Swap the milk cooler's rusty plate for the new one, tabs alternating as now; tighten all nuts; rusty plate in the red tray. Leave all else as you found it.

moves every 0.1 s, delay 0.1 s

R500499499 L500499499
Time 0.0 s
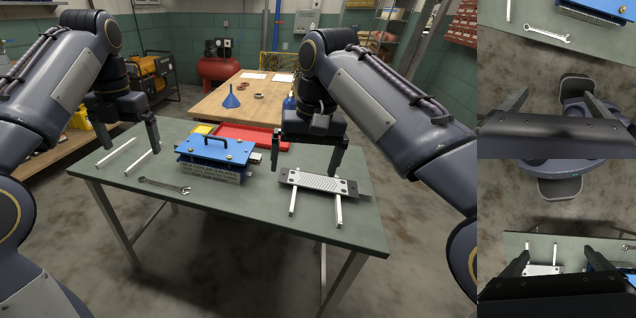C535 R532574343500600500401500515110e557541273 L436569356500600500599500485110e429543285 E509536

R501497499 L500497499
R501492499e500493500 L501492499e500493501
R501486499e500484500 L501485499e500484500
R500479498e500479500 L500479498e500479500
R500474499e499479502 L500474498e501479502
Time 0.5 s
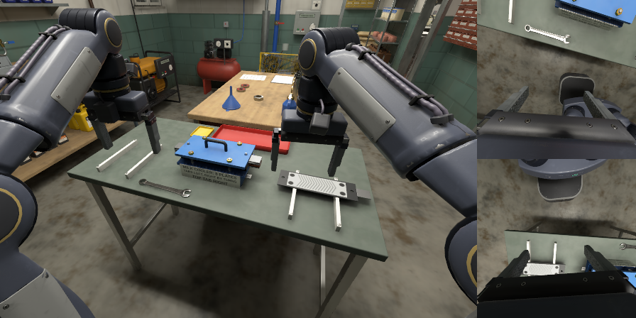C535 R532574343500600500401500515110e557542273 L436569356500600500599500485110e429544285 E509536

R500473499e498480503 L501473499e503479503
R501477499e499480501 L501476500e502480502
R501480499e500480500 L501479499e499480501
R500479499e500480500 L500479498e500480500
R500478499e500479501 L500479499e500479500
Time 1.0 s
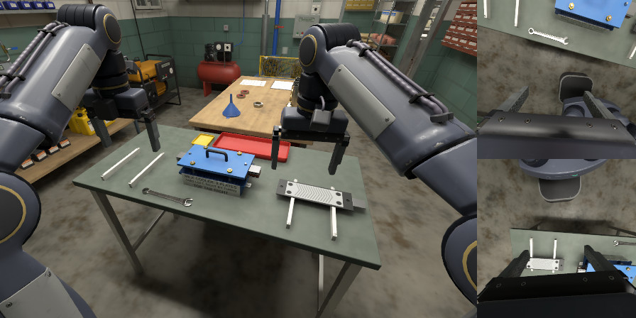C535 R532573343500600500401500515110e556542274 L436567356500600500599500485110e429544286 E509536

R501478499e500479501 L501478499e501479501
R501479499e500479500 L500478499e501479501
R501479498e500479500 L500478499e499479501
R500482498e501479499 L501482498e498479499
R500488499e502482499 L501488498e498481497
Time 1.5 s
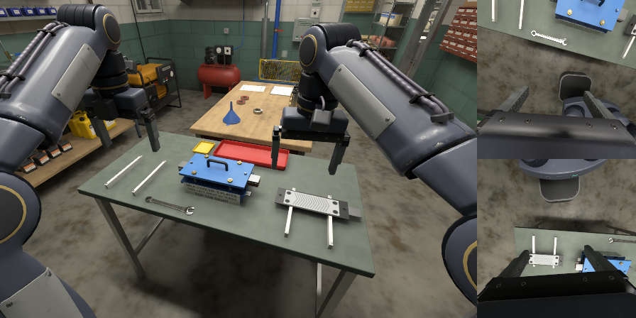C535 R532573343500600500401500515110e556542274 L436567356500600500599500485110e429544286 E509536

hold
L500498499
hold
hold
R500498498
hold
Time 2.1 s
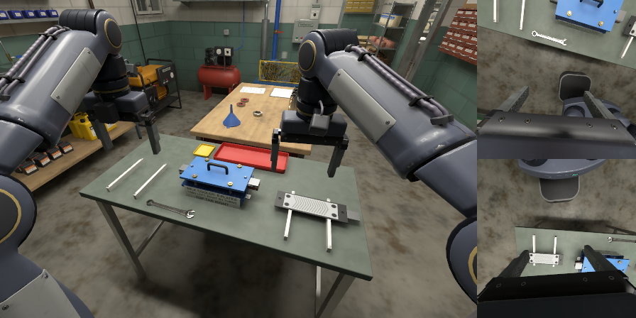C535 R532575343500600500401500515110e557541273 L436569356500600500599500485110e429543285 E509536

B503504499
B509510497
B516517495
B523523493
B529530491
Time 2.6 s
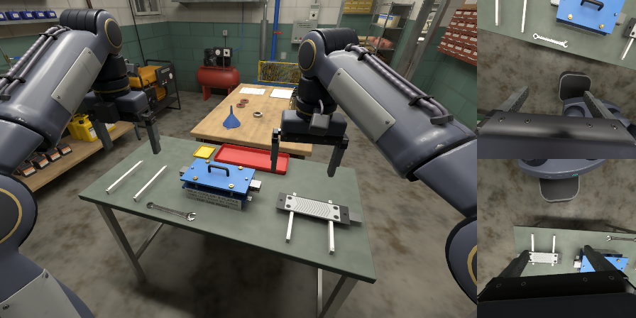C535 R531574343500600500401500515110e557541274 L436569356500600500599500485110e429543286 E509536

B533535489
B538540487
B541543486
B544547486
B547549485
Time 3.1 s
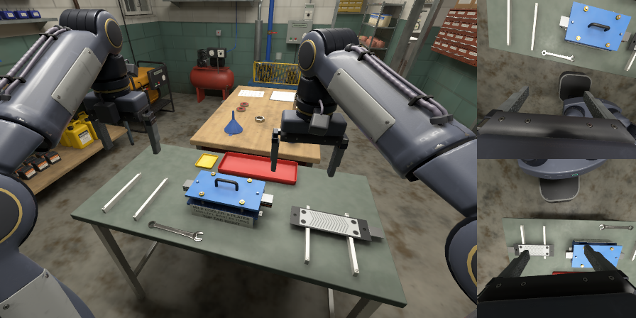C535 R531574343500600500401500515110e557541274 L436569356500600500599500485110e429543285 E509536

B548549485
B547549485
B546549485
R501499498 B544547485
B542544486
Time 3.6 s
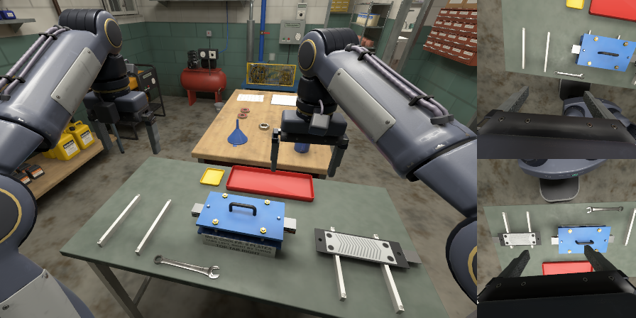C535 R532574343500600500401500515110e557541273 L436569356500600500599500485110e429543285 E509536

B537538488
B532534490
B527529491
B522523493
B515516495
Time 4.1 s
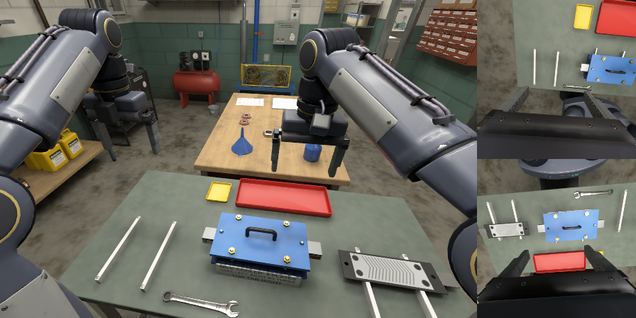C535 R532574343500600500401500515110e557541273 L436569355500600500599500485110e429543284 E509536

B509509497
hold
hold
hold
hold
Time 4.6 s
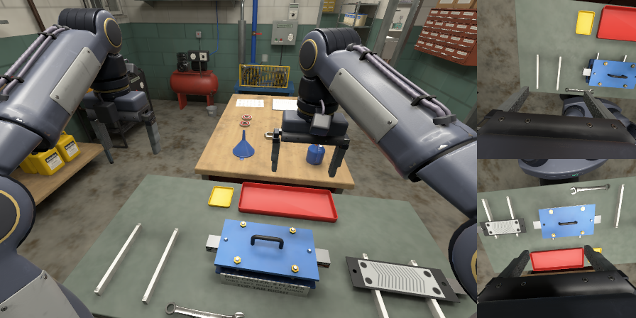C535 R532574343500600500401500515110e557541273 L436569355500600500599500485110e429543285 E509536

hold
hold
hold
E500501
E494514
E483538
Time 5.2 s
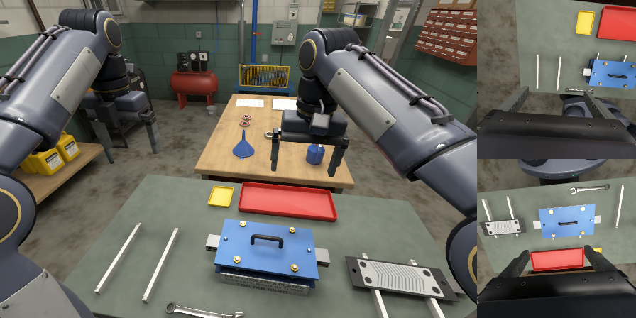C536 R532574343500600500401500515110e557541274 L436569356500600500599500485110e429543285 E509536

E471563
E467573
E473560
hold
hold
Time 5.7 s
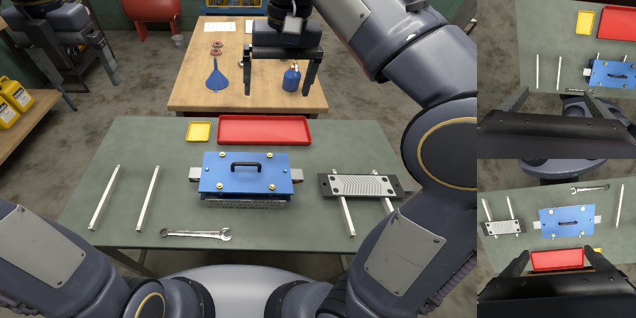C553 R516569350500600500400500501110e550535284 L419563349500600500600500498110e422537278 E501553

hold
hold
hold
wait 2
R488519484500485500460 L492519492500512500460
R475538469500471500460 L483539485500523500460
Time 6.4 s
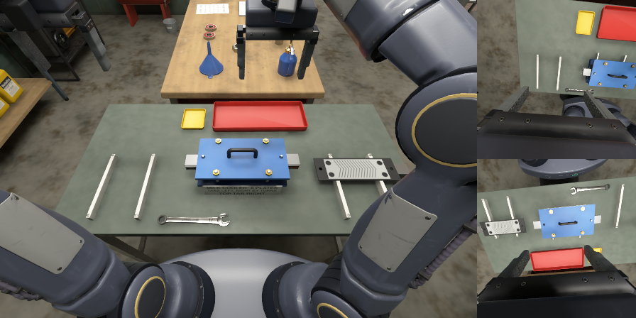C555 R514569350500600500400500498110e550535286 L417563348500600500600500498110e421536278 E500555

R470545462500465500460 L479546480500527500460
R470545463500465500460 L480545481501528500500
R471546464500465500460 L480545482501528500460
R471545465500466501472 L480544483500527500460
R471545464500466501500 L480545483500528501473
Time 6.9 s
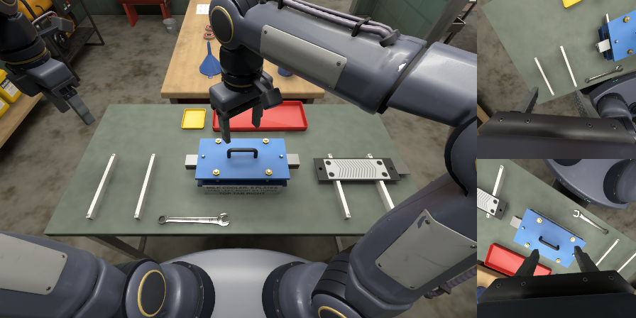C555 R497594331501600500422501437069e554533278 L406589339500600500586500449069e418535263 E500555

R471545464500466500500 L480545482500528501500
R471545463500465500500 L480545481500528500500
R472544465500466501500 L482540484500525500500
R471544465499467501500 L490524490501515500500
R473545466499468500500 L497508495501506500500
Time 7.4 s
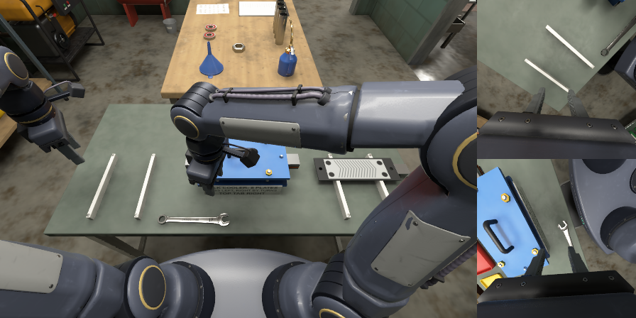C555 R481619312500600500477500403046e549533281 L395613331500600499552499415045e418535258 E500555

R485541479500481500500
R495539492500493501500
R501537499
R502536500
R501528500
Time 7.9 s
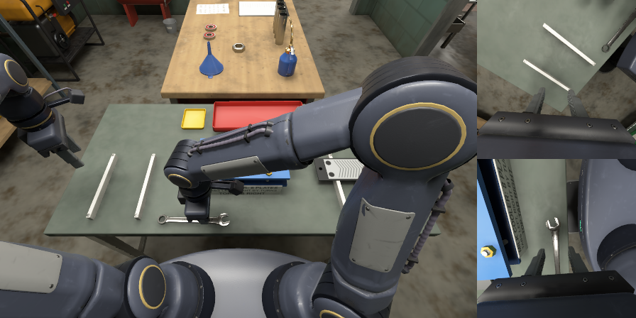C555 R475642305500600500501500400046e537537288 L395613330500600500550500413045e418535258 E500555

R501517499
R501508499
hold
hold
hold
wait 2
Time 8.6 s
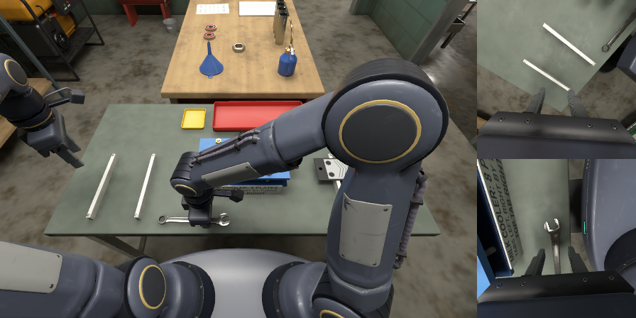C555 R475649305500600500501500400046e532539292 L395613330500600500550500413045e418535258 E500555

R501498498 L502498499
hold
L502498498
hold
hold
hold
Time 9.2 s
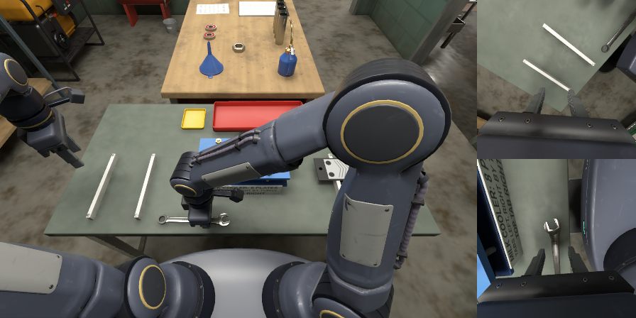C555 R475649305500600500501500400046e533539291 L395613330500600500550500413045e418535257 E500555

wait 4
R501516500501500500489 L501499499
R500530500
R500525500
R500511500
R501506499
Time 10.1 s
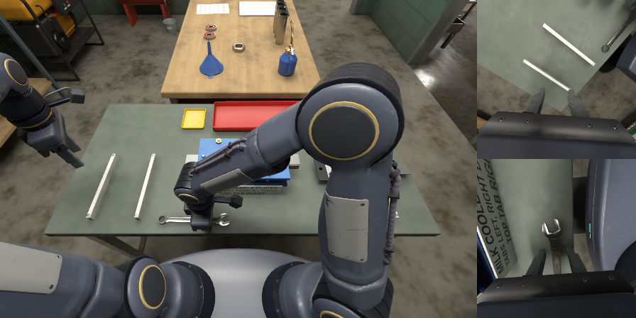C555 R475658305500600500501500400036e527542294 L395613330500600500550500413045e418535257 E500555

R501505499
hold
hold
R501501499
R501500499500500500466
R501499499
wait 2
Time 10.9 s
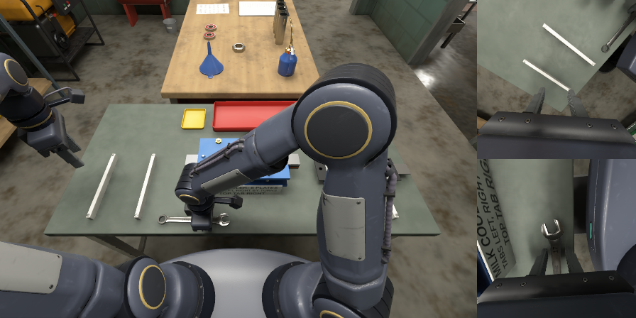C555 R475659305500600500501500400035e526542295 L395613330500600500550500413045e418535258 E500555

hold
hold
hold
hold
R501490500
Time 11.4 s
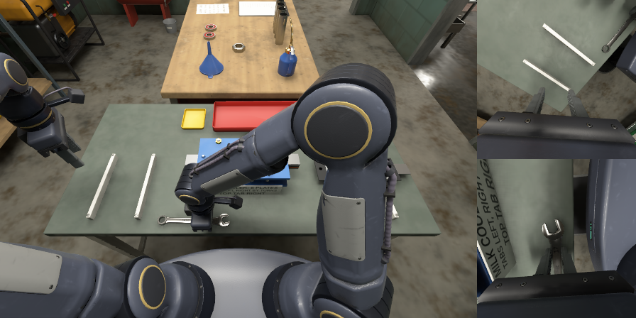C555 R475659305500600500501500400019e526542295 L395613330500600500550500413045e418535257 E500555

R501479500
R501469499
R500463499
R500460499
R501461499
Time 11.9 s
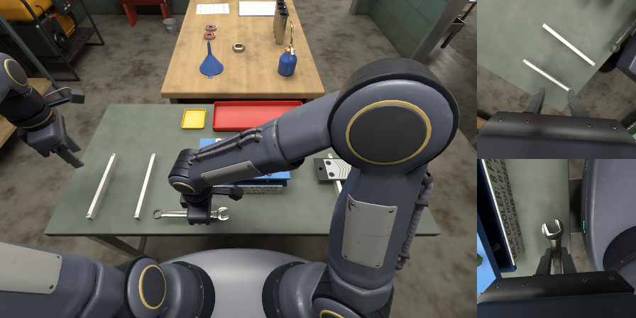C555 R475645305500600500501500400019e534538291 L395613330500600500550500413045e418535257 E500555

R501461499
R501461501500501500500
R507459512500505500500
R514458526500510500500
R522474541500515500500
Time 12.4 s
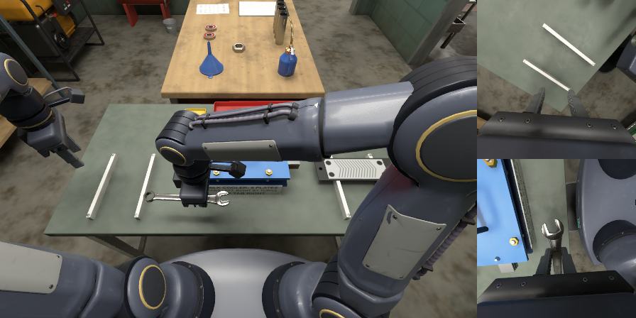C555 R477623309500600500496500400019e544534285 L395613330500600500550500413045e418535258 E500555

R526491551500519500500
R528499556501520500500
R529500558501521500500
R529500556501520500500
R529499556501520500500
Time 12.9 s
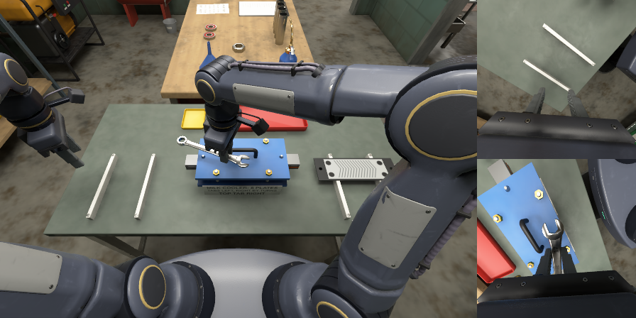C555 R491618338500600500460500408019e548536289 L395613330500600500550500413045e418535257 E500555

R529499556501521500500
R528502555501520501500
R525513550501520501500
R519523539500517500500
R512525522500510500500
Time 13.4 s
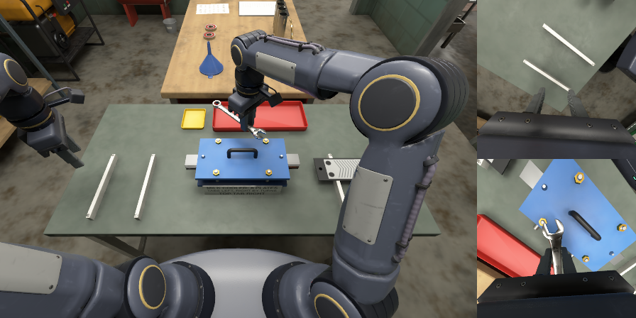C555 R505622367500600500429500430019e547543302 L395613330500600500550500413045e418535257 E500555

R504521506501503500500
R500511499
R500503498
hold
hold
hold
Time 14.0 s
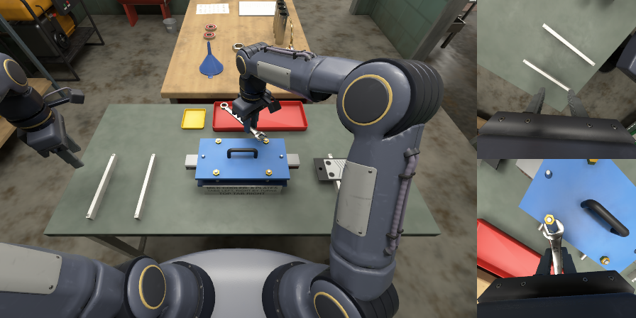C555 R507630371500600500425500433019e545547307 L395613330500600500550500413045e418535257 E500555

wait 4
R497503500500498501500
R495506501500497501500
R497506501
R501503499
R504501497
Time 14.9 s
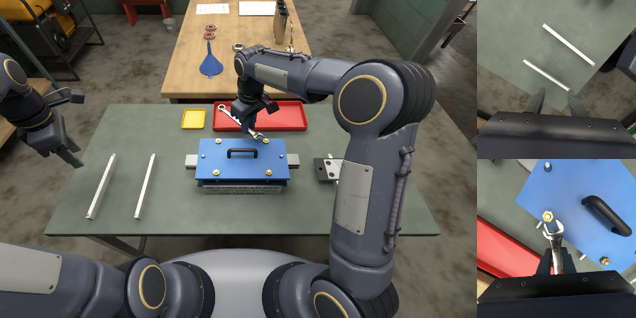C555 R505632371500600500427500431019e545548308 L395613330500600500550500413045e418535257 E500555

R506499496
R507499495
R510499493500500499500
R509499494
R507499495
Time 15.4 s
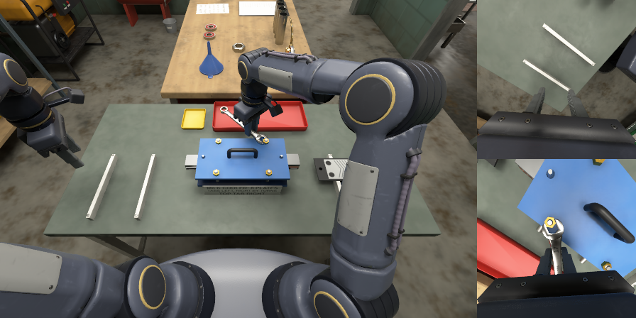C555 R508632370500600500427500431019e546547307 L395613330500600500550500413045e418535257 E500555

R504499497
hold
hold
R500499498500496500500
R499499496500492500500
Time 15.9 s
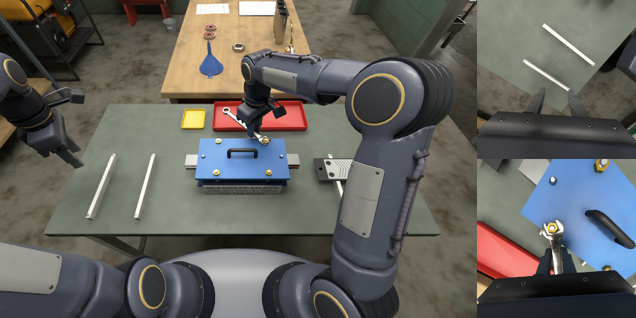C555 R509633369500600500428500431019e548546306 L395613330500600500550500413045e418535257 E500555

R499499495500489500500
R498499494500487500500
R497499492500483500500
R497499491500479500500
R497499490499478500500
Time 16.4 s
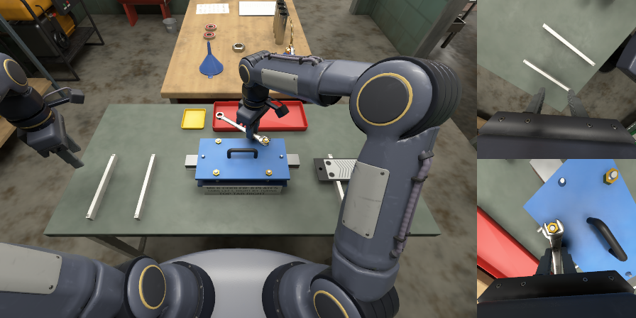C555 R508632367500600501444500417019e549545305 L395613330500600500550500413045e418535257 E500555

R498499490499478500500
R499499490500479500500e501498497
R500499491500481500500
R501499493499488500500
R501499497500495500500
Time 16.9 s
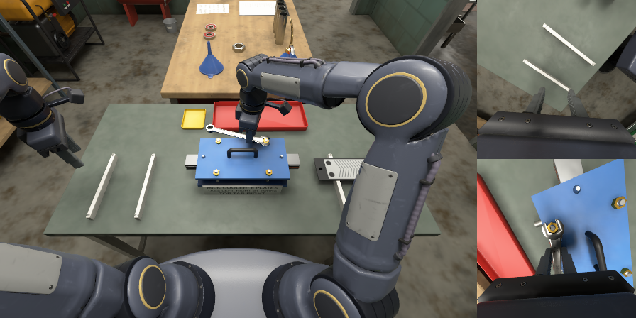C555 R506632363499600501476500403019e550545304 L395613330500600500550500413045e418535257 E500555

hold
hold
R502499499500502500500
R501499500499503500500
R497499500
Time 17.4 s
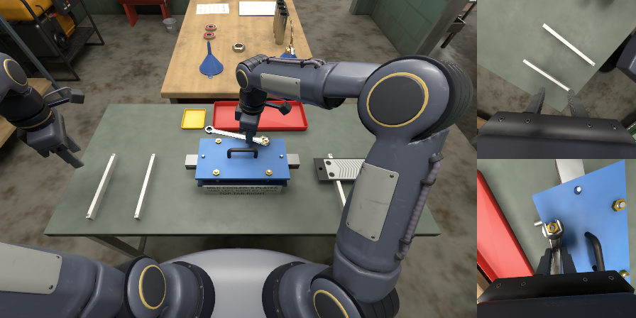C555 R506632362499600500476500403019e550544304 L395613330500600500550500413045e418535257 E500555

R491499499500501500500
R488497499
R488494499
R491488499
R493480499500501500500
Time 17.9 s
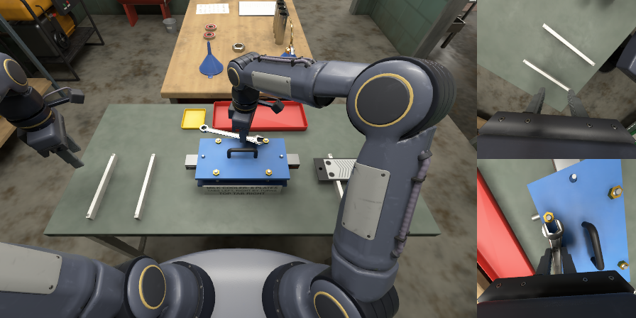C555 R501631363500600500475500403019e547545305 L395613330500600500550500413045e418535257 E500555

R483470503500508500500
R468466508500517500500
R452477513501524500500
R444494515501527500500
R447513514500528500500
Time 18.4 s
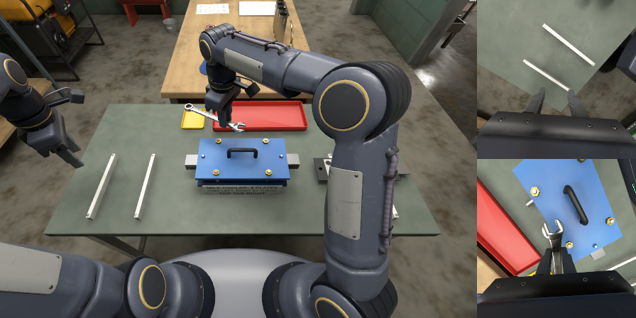C555 R484618367500600500449500414019e537547307 L395613330500600500550500413045e418535257 E500555

R457524512500526501500
R477525506501516501500
R493521502
R501510500
R502503499
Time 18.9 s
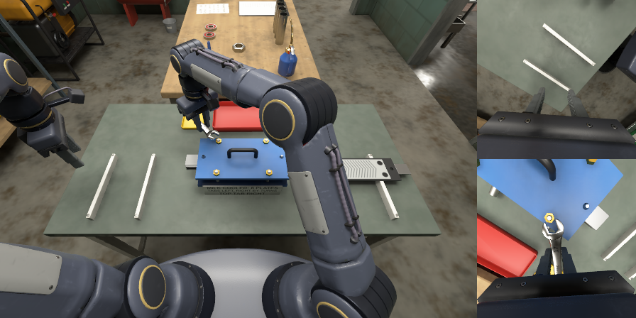C555 R469630371500600500426500433019e520558313 L396613330500600500550500413045e418535257 E500555

hold
hold
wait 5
R498503499500497500500
R495506498500495500500
R496506498500496500500
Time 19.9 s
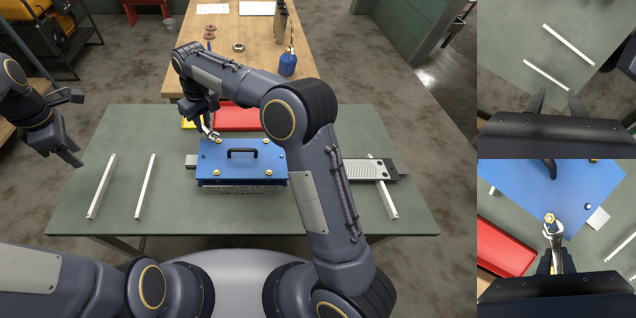C555 R469630371500600500427500432019e520559313 L395613330500600500550500413045e418535257 E500555

R500502498
R504500498
R507499497
R508499495
R509499494
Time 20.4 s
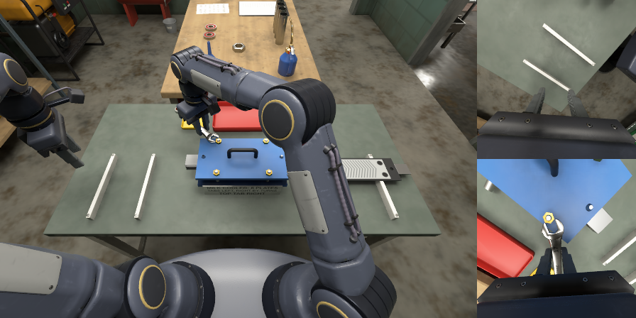C555 R469632370500600500429500429019e520559313 L396613330500600500550500413045e418535257 E500555

R508499495
R507499495
hold
R502498498
hold
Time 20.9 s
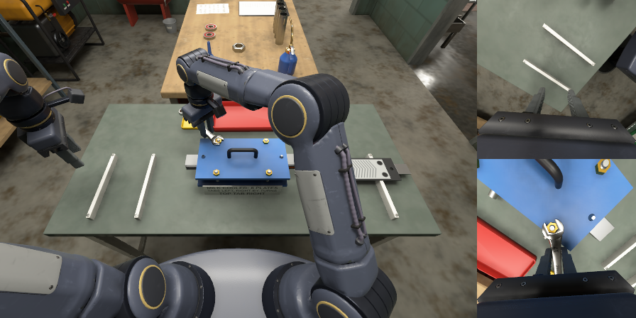C555 R472633368500600500429500429019e523556312 L395613330500600500550500413045e418535257 E500555

hold
R501498497500496500500
R500498496500492500500
R499499495500489500500
R498499493500486500500
R497499491500481500500
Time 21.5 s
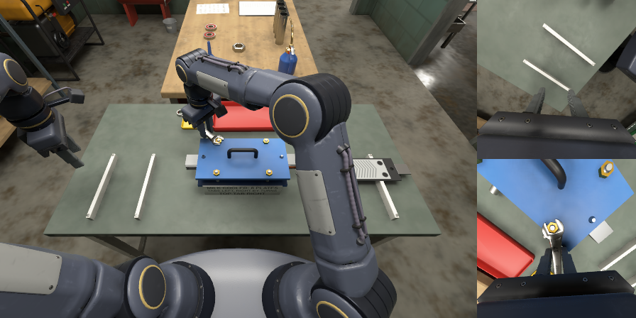C555 R471632368500600500435500424019e524555311 L396613330500600500550500413045e418535257 E500555

R497499490499479500500
R498499490499478500500
R498499489500478500500
R499499489500479500500
R500499490499481500500
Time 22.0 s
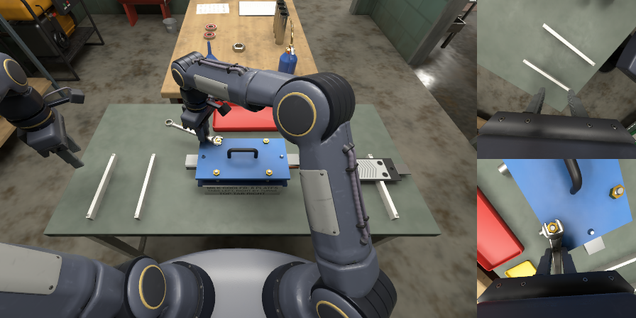C555 R469632364500600501464500407019e525555311 L396613330500600500550500413045e418535257 E500555

R501499493499488500500
hold
hold
hold
R502499499500501500500
R502499500500503499500
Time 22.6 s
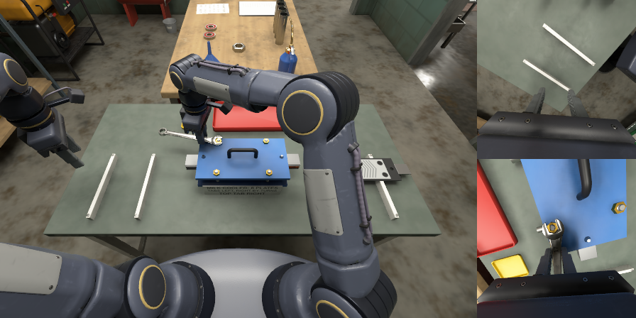C555 R469632362499600500481500402019e526554311 L396613330500600500550500413045e418535257 E500555

R497499500
R492499499
R488497498
R487494498500500501500
R491488498
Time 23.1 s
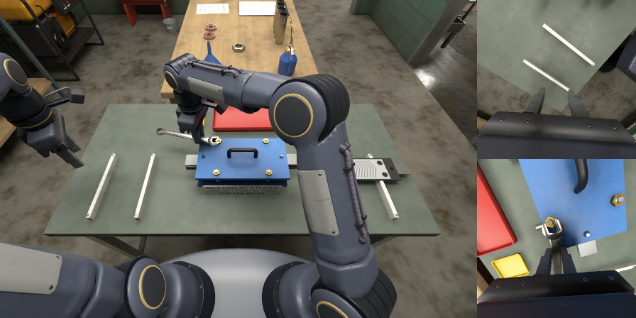C555 R466632362501600500478500402019e523556311 L395613330500600500550500413045e418535257 E500555

R497480497
R501471488500496500500
R502466476500492500500
R503476461500488500500
R505491452500486500500
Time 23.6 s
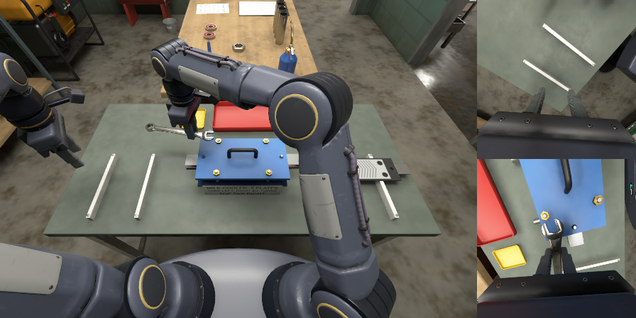C555 R463620357500600500484500401019e524552307 L396613330500600500550500413045e418535257 E500555

R505498447500484500500
R505501447500484500500
R505512456500485500500
R504523465499486501500
R503526481499491501500
